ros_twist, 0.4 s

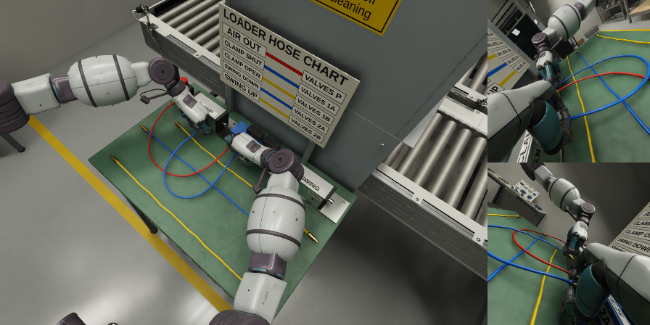R 884 8 892, 13 40 -91, 8 91 41, 8, tips 24 38 133, 26 79 135, 9 54 93. L 871 171 890, 12 -9 -99, -12 99 -11, 0, tips 24 -51 133, 28 -66 135, 9 -56 78. Base. Camera 461 -324 1746, 42 29 -86, 65 -76 6

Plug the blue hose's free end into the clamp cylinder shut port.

right_twist: {linear: {x: 0.000, y: 0.000, z: 0.000}, angular: {x: 0.00, y: 0.00, z: 0.00}}
right_gripper: {position: 0.008}
right_thumb: {thumb_x: 0.000, thumb_y: 0.000, thumb_z: 0.000}
right_index: {index_x: 0.000, index_y: 0.000, index_z: 0.000}
right_middle: {middle_x: 0.000, middle_y: 0.000, middle_z: 0.000}
left_twist: {linear: {x: 0.012, y: 0.001, z: 0.000}, angular: {x: 0.00, y: 0.00, z: 0.00}}
left_gripper: {position: 0.000}
left_thumb: {thumb_x: 0.001, thumb_y: -0.003, thumb_z: -0.001}
left_index: {index_x: 0.001, index_y: 0.002, index_z: -0.001}
left_middle: {middle_x: 0.000, middle_y: 0.000, middle_z: 0.000}
cmd_vel: {linear: {x: 0.000, y: 0.000}, angular: {z: 0.000}}
